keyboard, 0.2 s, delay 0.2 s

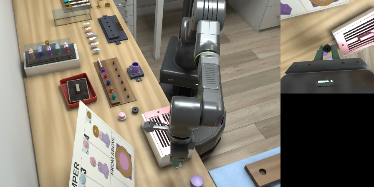R 113 827 481, 0 100 -1, 7 1 100, 26. Camera 932, 1 74 67, 100 -1 0

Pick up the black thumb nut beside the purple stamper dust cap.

> d4 r3 w18 x25
